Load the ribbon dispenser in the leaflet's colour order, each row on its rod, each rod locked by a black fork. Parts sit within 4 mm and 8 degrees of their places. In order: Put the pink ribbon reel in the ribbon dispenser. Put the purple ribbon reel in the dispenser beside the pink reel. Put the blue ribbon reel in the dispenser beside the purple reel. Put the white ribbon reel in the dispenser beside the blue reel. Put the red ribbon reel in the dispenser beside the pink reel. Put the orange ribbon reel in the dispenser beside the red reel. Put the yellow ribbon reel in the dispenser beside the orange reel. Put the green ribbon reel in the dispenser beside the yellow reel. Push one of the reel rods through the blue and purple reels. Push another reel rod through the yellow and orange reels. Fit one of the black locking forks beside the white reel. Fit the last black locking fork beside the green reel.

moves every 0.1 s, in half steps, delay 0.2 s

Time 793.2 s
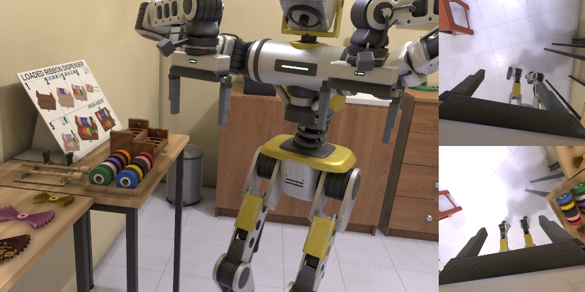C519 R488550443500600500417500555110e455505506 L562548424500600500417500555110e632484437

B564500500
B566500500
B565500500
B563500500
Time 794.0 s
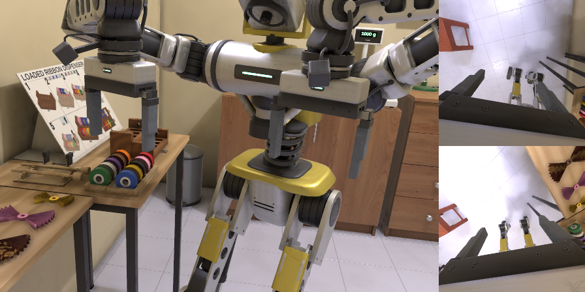C519 R459550399500600500417500555110e427505463 L533549380500600500417500555110e603484394

B521500500
hold
B501500495
L501498502 B499500487
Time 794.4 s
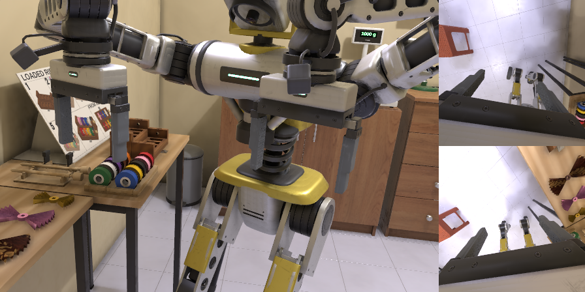C519 R453550390500600500417500555110e421505454 L527549371500600500417500555110e598484386

B500500476
R496502499 B501500466
R498500501 L498500500 B501500457
B501500448
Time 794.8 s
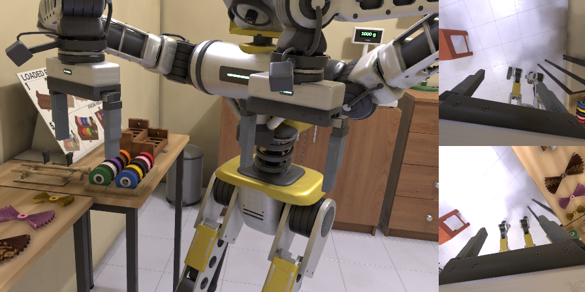C519 R448550396500600500420500561110e420505462 L521548372500600500420500561110e591484382

B500500440
R498500501 B500500434
L500500502 B500500429
B500500424
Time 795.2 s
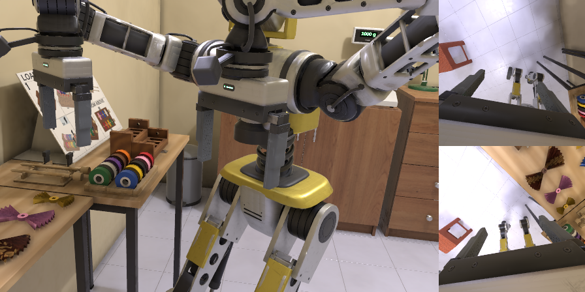C519 R434550411500600500432500573110e418505481 L502548375500600500432500573110e573484372

B500500420
B500500419
B500500419
L498500500 B500500420
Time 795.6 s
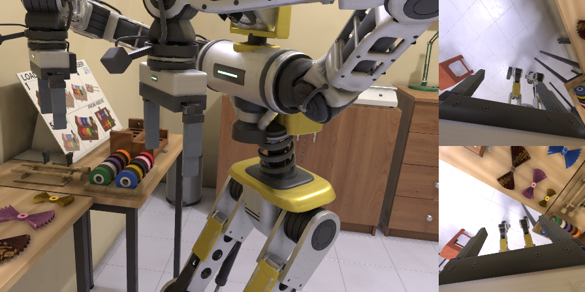C519 R421550436500600500451500587110e422505507 L478548384500600500451500587110e547484365

B500500422
L500500500 B500500426
B500500431
B500500437
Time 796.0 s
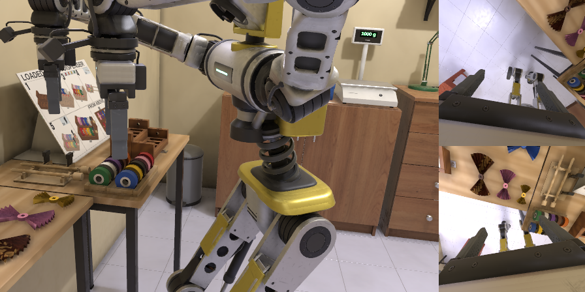C519 R414550462500600500473500596110e431505531 L457548399500600500473500596110e519484364

B500500444
B500500452
R500500498 B500500461
L502500499 B500500471
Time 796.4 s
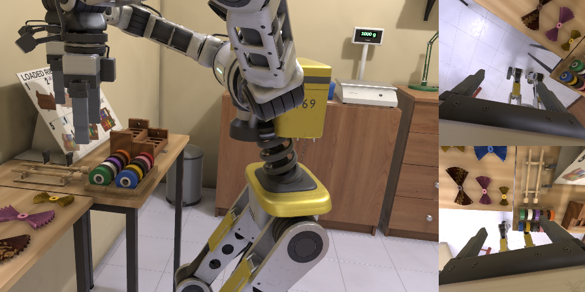C519 R412550482500600500490500599110e441505547 L445548412500600500490500599110e500484367

B500500481
R500500498 L500500498 B500500491
L500500498
R500500498
